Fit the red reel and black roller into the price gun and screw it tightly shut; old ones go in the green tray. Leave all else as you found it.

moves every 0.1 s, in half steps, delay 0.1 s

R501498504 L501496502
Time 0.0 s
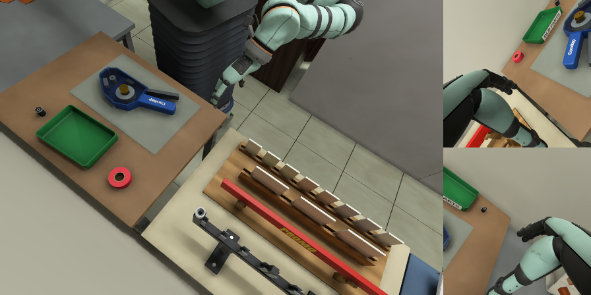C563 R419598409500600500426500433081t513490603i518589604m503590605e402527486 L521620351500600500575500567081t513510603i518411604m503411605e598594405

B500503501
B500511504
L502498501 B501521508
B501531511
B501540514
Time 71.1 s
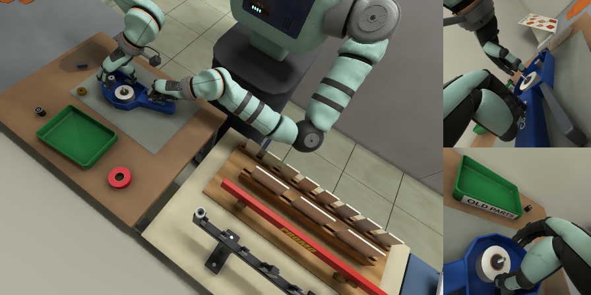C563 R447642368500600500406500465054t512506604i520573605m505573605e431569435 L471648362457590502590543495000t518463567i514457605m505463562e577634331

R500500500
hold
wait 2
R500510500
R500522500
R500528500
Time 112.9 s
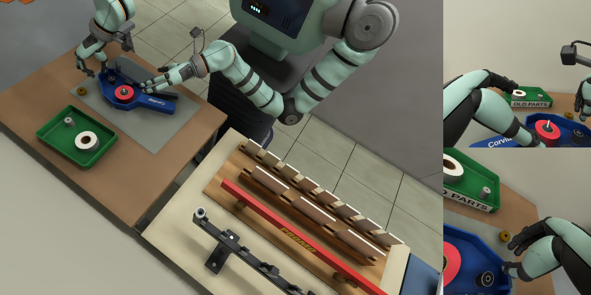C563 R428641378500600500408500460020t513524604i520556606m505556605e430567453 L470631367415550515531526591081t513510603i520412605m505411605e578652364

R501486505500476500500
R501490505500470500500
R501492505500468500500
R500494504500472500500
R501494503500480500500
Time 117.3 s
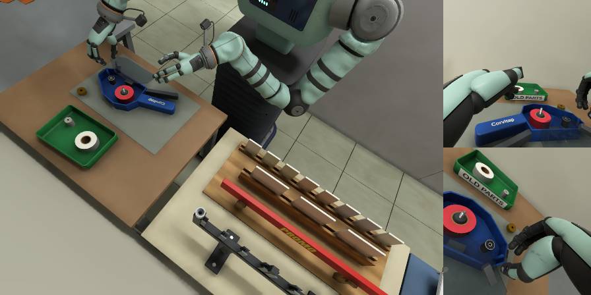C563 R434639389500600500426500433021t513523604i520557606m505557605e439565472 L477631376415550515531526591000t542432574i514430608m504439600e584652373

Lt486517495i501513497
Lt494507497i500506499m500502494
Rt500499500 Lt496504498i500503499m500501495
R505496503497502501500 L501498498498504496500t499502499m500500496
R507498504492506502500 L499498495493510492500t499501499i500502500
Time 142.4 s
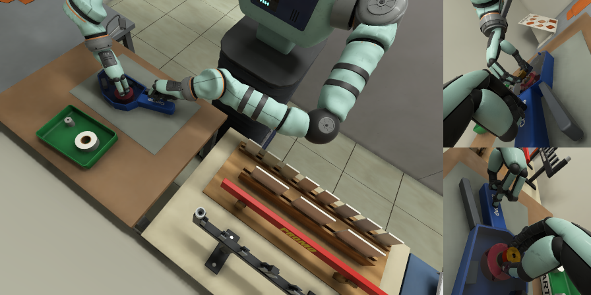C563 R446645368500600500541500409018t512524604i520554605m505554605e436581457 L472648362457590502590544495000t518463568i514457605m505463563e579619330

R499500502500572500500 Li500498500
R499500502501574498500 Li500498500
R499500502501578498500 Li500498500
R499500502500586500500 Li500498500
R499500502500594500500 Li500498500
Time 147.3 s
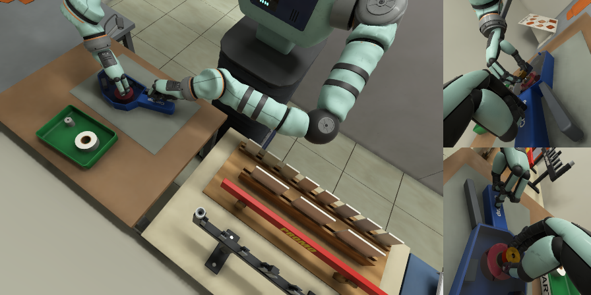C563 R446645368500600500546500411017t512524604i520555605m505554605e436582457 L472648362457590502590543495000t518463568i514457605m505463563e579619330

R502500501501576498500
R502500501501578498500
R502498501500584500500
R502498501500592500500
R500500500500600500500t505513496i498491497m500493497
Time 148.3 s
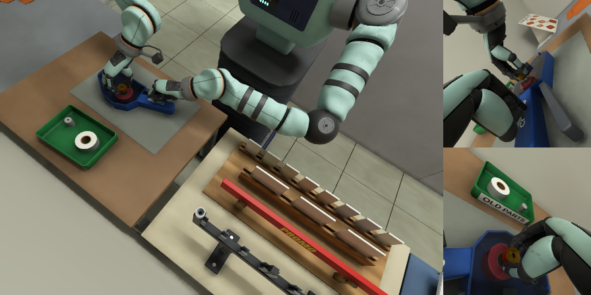C563 R447645368501600499414500448019t511524604i520556605m505555605e436582447 L472648362457590502590543495000t518463568i514457605m505463563e579619330

R499500502500402500500t500498500i500502500m500502500
R499500502500400500500t500495500i500504500m500504500
R498498499500404500500t501494500i500505500m500505500
R498498499498412499500i500503500
R497498498498420499500m500502500
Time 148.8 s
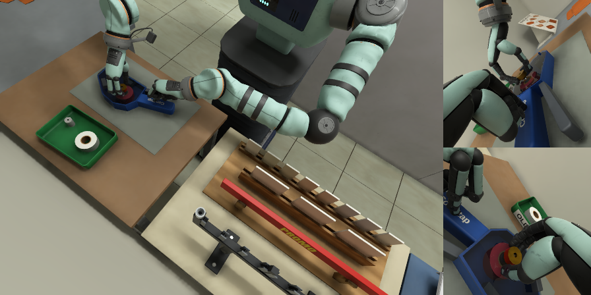C563 R447646369500600501480501402028t511519604i520561606m505560605e436578459 L472648362457590502590543495000t518463568i514457605m505463563e579619330

R495498497498426499500 Li499498500
R497498498498426499500t501499500 Li499498500
R501498498500422500500
R501500498500416500500
R501500498500410500500t500502500i500498500m500499500
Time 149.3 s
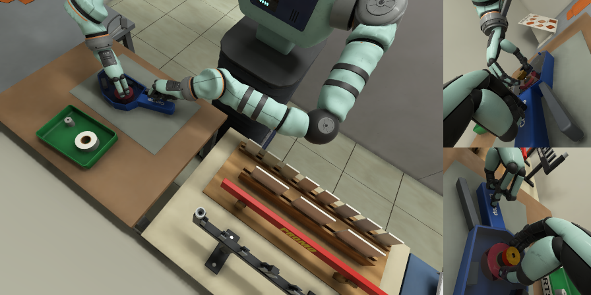C563 R446645368500600500551500414033t513517604i520562606m505563605e435581456 L472648362457590502590543495000t518463568i514457605m505463563e579619330

R501498498500404500500t500503500
R501498498500398500500t500501500e515518414
R501498498500394500500t500504500i500494500m500494500 Li500498500
R501498498501394503500t500504500m500490500 Li500498500
R500498500501420503500i500494500m500495500 Li500498500
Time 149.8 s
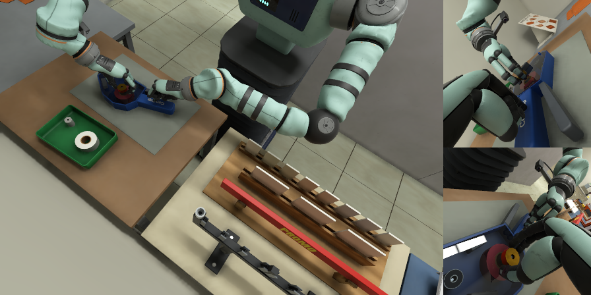C563 R447645368501600499600499491028t513519604i520559606m505561605e439589436 L472648362457590502590543495000t518463568i514457605m505463563e579619330

R500498500502458501500t500499500i499496500m500495500 Li499498500
R499500502502516501500t500504499i499497499m500500499 Li499498500
R499500502502574501500t500511497i499495498m500497498e478494557
R497500501502602501500t501517495i499493497m500495497 Li500498500
R497498501502606501500t502516496 Li500498500
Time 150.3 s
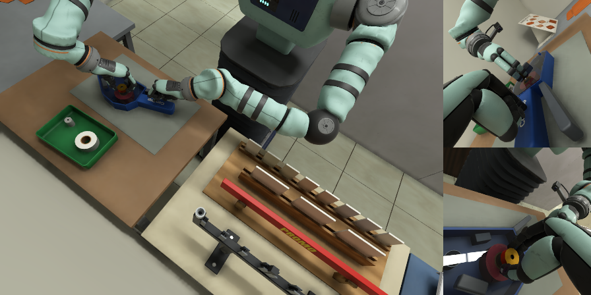C563 R447645368501600500600499502020t512521604i520554605m505554605e440589433 L472648362457590503590544495000t518463568i514457605m505463563e579619330

R497498501500604500500i499493498m500494498 Li500498500
R499498502498600499500e489470575 Li500498500
R499498502498592499500i498492498 Li500498500
R500500500500586500500 Li499498500
R500498500500580500500 Li499499500
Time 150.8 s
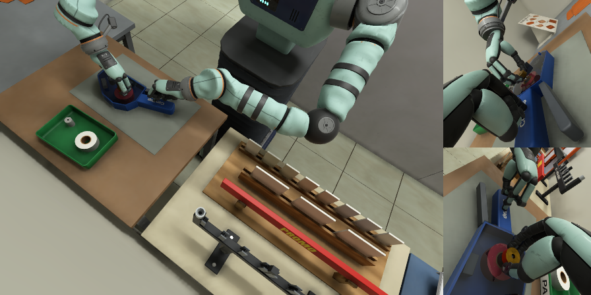C563 R446645368500600500560500420018t512524604i521554605m505554604e436582455 L472648362457590502590543495000t518463568i514457605m505463563e579619330

R499498502498574499500
R501500503498576499500
R502500501501578498500
R502500501501584498500
R502500501500594500500
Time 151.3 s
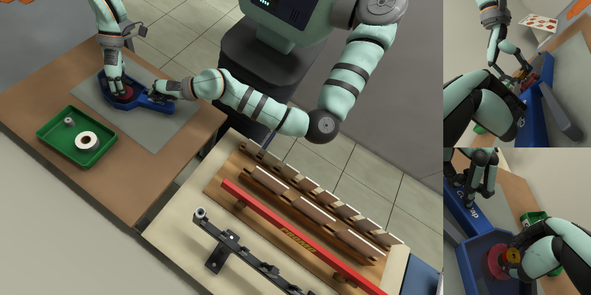C563 R446645368501600501489501401018t512524604i520554605m505555605e436575459 L472648362457590503590544495000t518463568i514457605m505463563e579619330

R502500501499600502500t504513496i498491497m500492497
R502500501499602502500t504511497i499492498m500493498
R502498501499578502500t501505499i499496499m500497499
R502498501499542502500t499500500i500501500m500501500
R500500500500486500500t499499500m500501500
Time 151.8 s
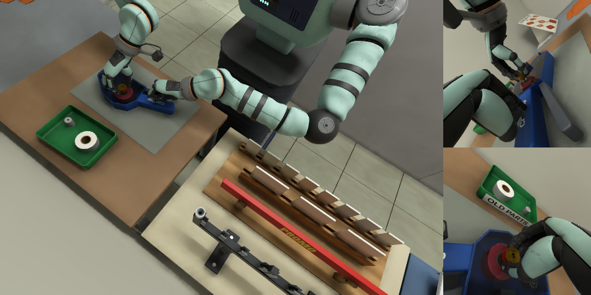C563 R446645368501600499417500444018t513524604i521555606m505555605e436580448 L472648362457590503590544495000t518463568i514457605m505463563e579619330

R500500500500428500500t499498500i500501500m500502500e496490551
R499500502500402500500t500498500i500502500m500502500 Li500499499
R499498502500400500500t500495500i500505500m500504500 Li500499499
R500498500500406500500i499506500m500505500 Li500499499
R498498499498412499500t501496500 Li500499499
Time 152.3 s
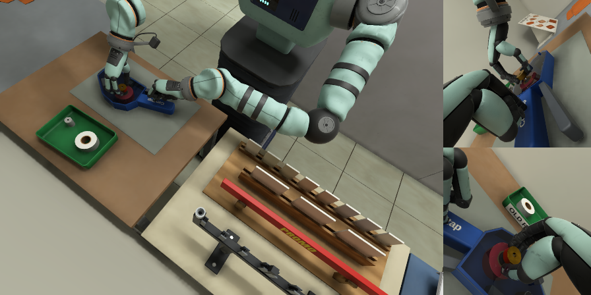C563 R447646369500600501462501407025t512521604i521559606m505559605e436577457 L472648362457590502590543495000t518463568i514457605m505463563e579619330

R498498496498418499500 Li500499499
R498498496498424499500i500500499 Li500499499
R498496496498426499500 Li500499499
R499498497498422499500i500499500 Li500499499
R500498500498416499500 Li500499499
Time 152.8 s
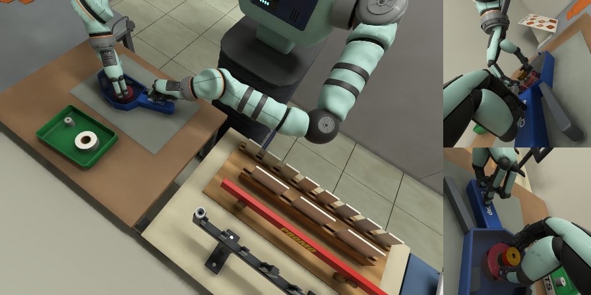C563 R446646368500600500538500407032t513517604i520562605m505562605e436578457 L472648362457590502590544495000t518463568i514457605m505463563e579619330

R502500501500410500500t500501500m500499500 Li500499499
R503500499500404500500t500502500 Li500499499
R502498497500398500500t501507499i500497499m500497499e515518411 Li500499499
R501498498499394502500t500502500i500496500m500497500 Li500499499
R501498498501394503500t500503500i500495500m500496500 Li500499499
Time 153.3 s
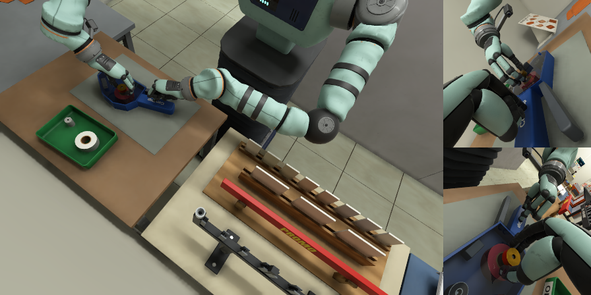C563 R447646368501600499596499471029t513519604i520561605m505561605e437587441 L472648362457590502590543495000t518463568i514457605m505463563e579619330

R501498498501420503500t500497501m500496501 Li500499499
R500498500501454503500i500495500m500496500 Li500499499
R499498502502480501500i500495500m500495500 Li500499499
R499500502502494501500t500502500i500499500m500499500 Li500499499
R500500500t500509498i500497499m500498499 Li500499499
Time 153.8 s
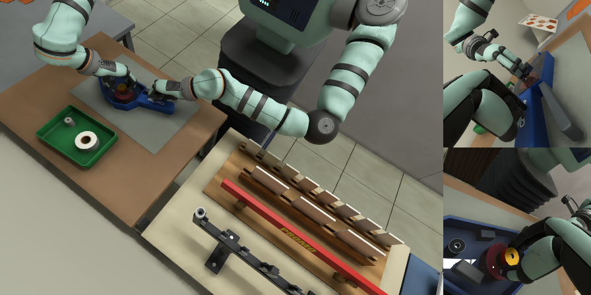C563 R447645368501600499595499532024t513519605i520555606m505555605e442588426 L472648362457590502590544495000t518463568i514457605m505463563e579619330

Rt501515497i499495498m500496498 Li500499499
R498498499502504501500t501516496i499493498m500494498 Li500499499
R500498500500538500500i499493498m500495498 Li500499499
R500500500500580500500i499492498m500495499 Li500499499
R499500502500602500500t502514496i499492498m500495498 Li500499499
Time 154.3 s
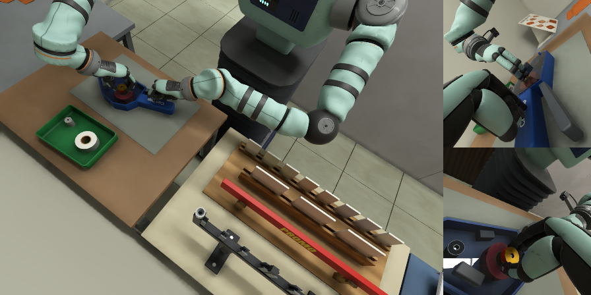C563 R447645368500600500598500520018t513523604i520554605m505552604e441588429 L472648362457590503590544495000t518463568i514457605m505463563e579619330

R499498502500606500500t502515495 Li500499499
R499498502499604497500 Li500499499
R499500502499600497500t503515496 Li500499499
R499500502498592499500 Li500499499
R501500503498584499500 Li500499499
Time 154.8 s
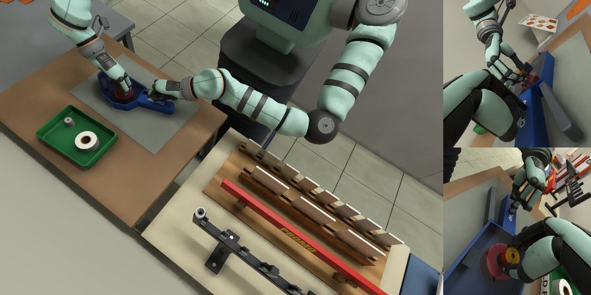C563 R446646368500600500572500431017t511523604i520554605m505553604e436586452 L472648362457590502590544495000t518463568i514457605m505463563e579619330

R502498501500578500500 Li500499499
R502500501501574498500t505514496i498491497m500493498 Li500499499
R502500501501576498500 Li500499499
R503500502500578500500 Li500499499
R503500502500584500500 Li500499499
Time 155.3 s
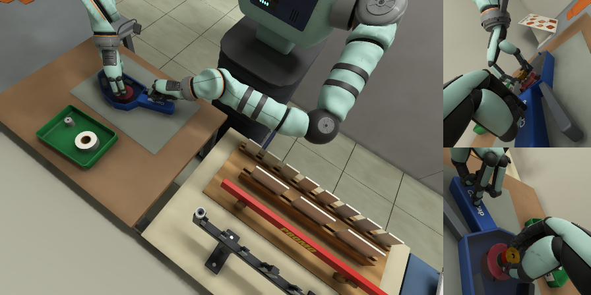C563 R446646368500600500512500401017t511524604i520554605m505553605e436577459 L472648362457590502590544495000t518463568i514457605m505463563e579619330

R503500502500594500500 Li500499499
R503500499500600500500
R503500499500602500500t504512497i499492498m499494498
R503498499499578502500t502505499i499497499m500498499
R503498499501542503500t499500500i500501500m500501500
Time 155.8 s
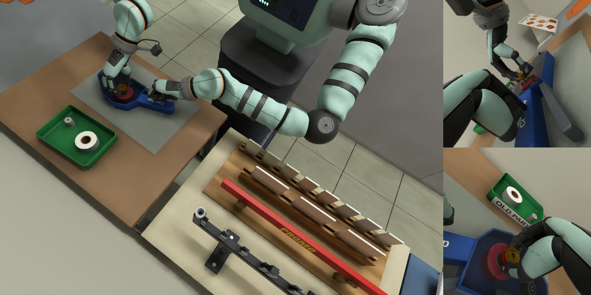C563 R446646368502600500425501434017t512524604i520554605m505553605e436581451 L472648362457590502590543495000t518463568i514457605m505463563e579619330

R503500499502486501500t500499500i500501500
R501500498502428501500t500498500i500501500m500502500
R500500500500402500500t500497500i500502500m500502500e497480561
R499500502500400500500t500495500i500505500m500504500
R500498500500406500500i500506499m500506499
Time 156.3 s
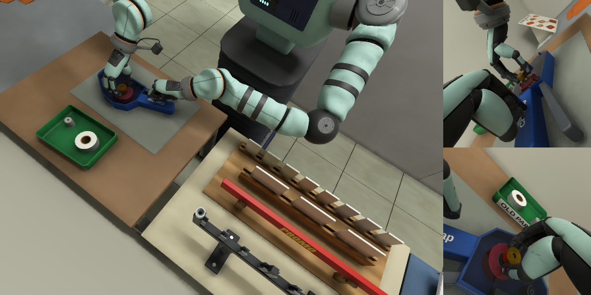C563 R447646368500600500446500416023t512522604i520557606m505557605e435580455 L472648362457590502590543495000t518463568i514457605m505463563e579619330

R498498499498412499500t501496500i500504500m500505500
R497498498498420499500m500503500 Li500499499
R497498498498426499500
R499498497500424500500
R499500497500422500500 Li500499499
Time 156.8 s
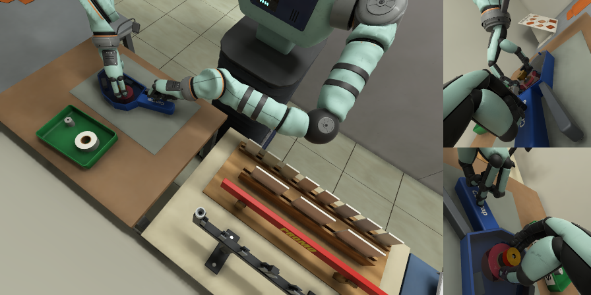C563 R446646368500600500524500403033t512517604i520562606m505562605e436577459 L472648362457590502590544495000t518463568i514457605m505463563e579619330

R500498500500416500500 Li500499499
R500498500500410500500t500502500i500498500m500499500 Li500499499
R501500498500404500500t501503500i500497500 Li500499499
R502500497500398500500t500501500i500498500 Li500499499
R501498498500394500500t500504500i500494500m500494500 Li500499499
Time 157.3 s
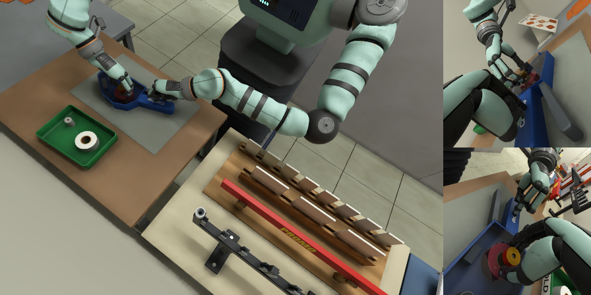C563 R446646368500600499588499453031t513518604i520561606m505562605e436587446 L472648362457590502590543495000t518463568i514457605m505463563e579619330

R503498499502396501500i500494500m500495500e529502403 Li500499499
R500498500501420503500t500504500i500494500m500495500
R498496499501456503500t500501500i500496499m500495500
R499498502501516503500t500499500i499498499m500498500 Li500499499
R499500502502576501500t500504499i499496499m500499499 Li500499499
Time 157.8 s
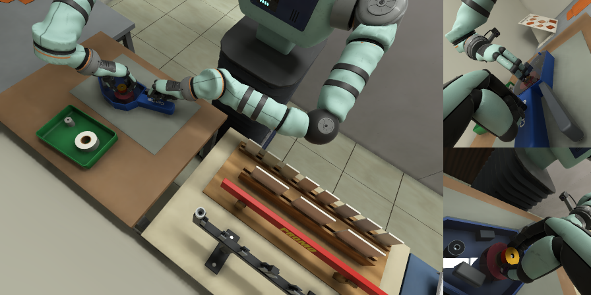C563 R447645368501600499596499529022t513521604i521555606m505556605e442589427 L472648362457590503590544495000t518463568i514457605m505463563e579619330

R496500502502602501500t501509498i499494499m500498499 Li500499499
R496498500500606500500t501514497i499492498m500496498e477484591 Li500499499
R497498501500604500500t502514496i499491497m500495498 Li500499499
R499500502501600498500i498491497m500495498 Li500499499
R499500502498594499500t503513496 Li500500499
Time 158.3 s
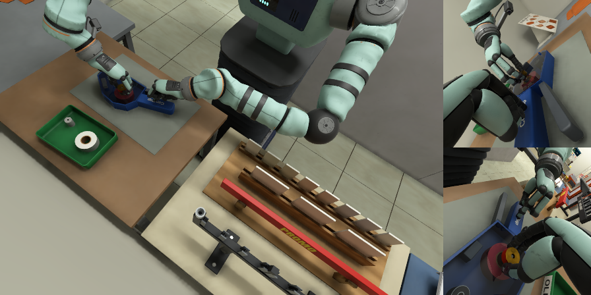C563 R446646368499600500589501454018t512523604i521554606m505554604e436586448 L472648362457590502590544495000t518463568i514457605m505463563e579619330

R499498502498586499500 Li500500499
R500498500498580499500t504512497e500456523 Li500500499
R500498500498576499500 Li500500499
R501500503500576500500 Li500500499
R502500501501578498500 Li500500499
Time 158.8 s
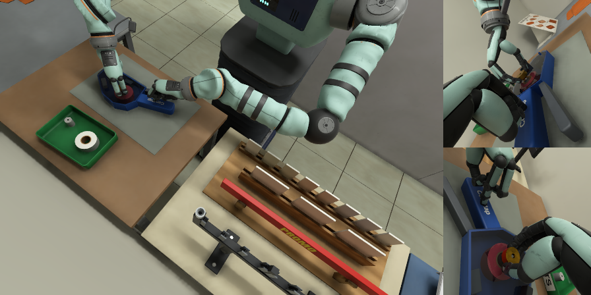C563 R446646368500600500518500402018t512524604i520554605m505554604e436576459 L472648362457590502590544495000t518463568i514457605m505463563e579619330

R502500501500584500500 Li500500499
R502498501500592500500 Li500500499
R502498501498600499500
R500500500499602502500t503510497i499491497
R500498500501578503500t501504499i499496499m500498499
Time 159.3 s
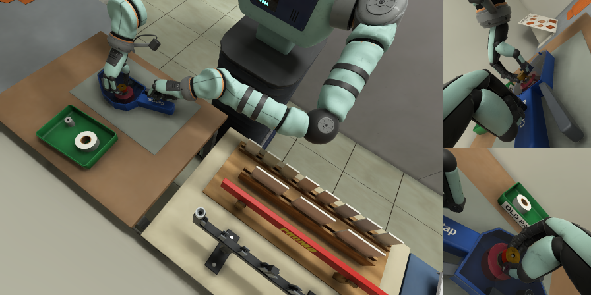C563 R446646368501600500439501421018t512524604i520554605m505554604e436578454 L472648362457590502590543495000t518463568i514457605m505463563e579619330

R503498499501542503500t499500500i500501500m500501500
R502498501500484500500t500499500i500502500m500502500
R499498502500428500500t500499500i500502500m500502500
R499500502500402500500t501498500i500502500m500502500e498486559
R500500500500400500500t500496500i500504500m500504500
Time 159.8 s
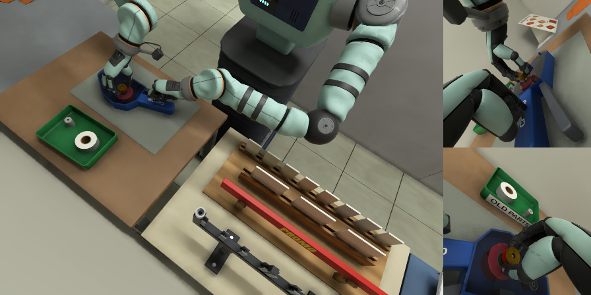C563 R446646368500600500430500428022t512522604i521557606m505556604e436580452 L472648362457590503590544495000t518463568i514457605m505463563e579619330

R500498500500404500500t501495500i499506499m500506500
R498498499500412500500i499504500m500505501
R498496496498420499500m500502501
R498498496498424499500 Li500500499
R498498496498424499500t500499501 Li500500499
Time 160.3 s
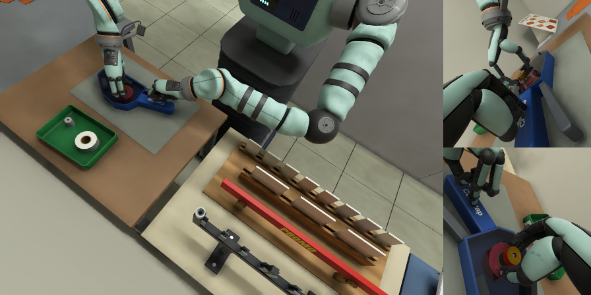C563 R446646369500600501510501401032t512517604i520562605m505562605e436575459 L472648362457590502590544495000t518463568i514457605m505463563e579619330

R501498498498422499500 Li500500499
R501498498498418499500 Li500500499
R501500498500412500500t500502500i500498500m500498500
R503500499500402500500t501504499m500498499 Li500500499
R503498499500396500500t500502500m500499500e515520414 Li500500499
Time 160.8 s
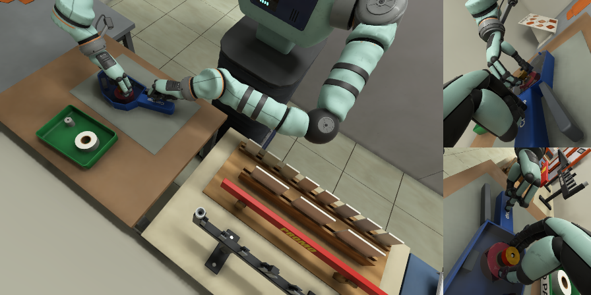C563 R446646368500600500577499436033t512517605i520562606m505561605e436585450 L472648362457590502590543495000t518463568i514457605m505463563e579619330

R501498498500394500500t500505500i500494500m500495500 Li500500499
R501498498501396503500
R501498498501420503500t500504500i500494500m500495500 Li500499499
R500498500501454503500t500504500i500497500m500495500 Li500499499
R499498502501480503500t500504499i500497499m500498499 Li500500499
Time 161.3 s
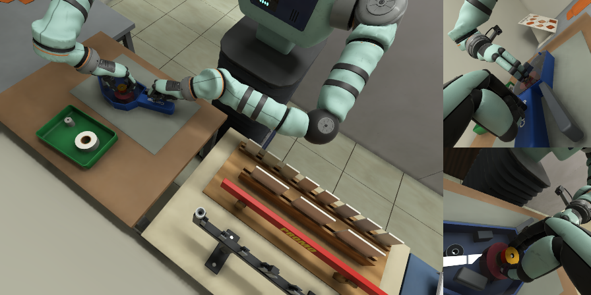C563 R446646368502600499597499524022t513521605i520556606m505556605e441589428 L472648362457590503590544495000t518463568i514457605m505463563e579619330

Rt500511497i499494498m500496498 Li500500499
R500500500t501512497i499493498 Li500500499
R500500500502500501500i499494498 Li500500499
R500498500t500511497i500493498m500495498 Li500500499
Li500500499
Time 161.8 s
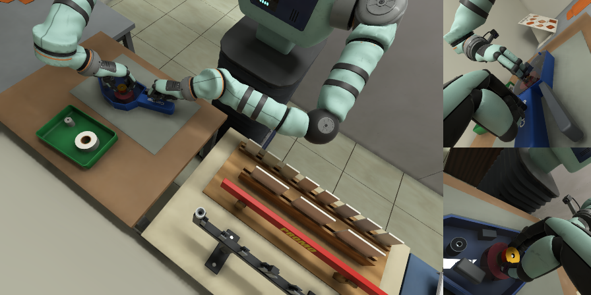C563 R446646368500600499595500532019t513523604i520555605m505554605e442589426 L472648362457590502590544495000t518463568i514457605m505463563e579619330

R500498500500504500500t500512497 Li500500499
R500500500500538500500 Li500500499
R500500500500580500500 Li500500499
R499498502500602500500 Li500500499
R499498502501606498500t502513496 Li500500499
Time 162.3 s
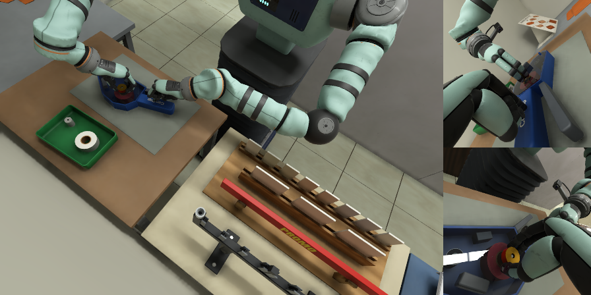C563 R446646368500600500600500502019t512523604i521554605m506554605e440589433 L472648362457590503590544495000t518463568i514457605m505463563e579619330

R497498501499602497500t503515495i498494498m499494498 Li500500499
R498498499498598499500t504517495i498493498m499493498 Li500500499
R500500500498592499500t503516495i498492498 Li500500499
R500498500498584499500 Li500500499
R500498500500578500500 Li500500499
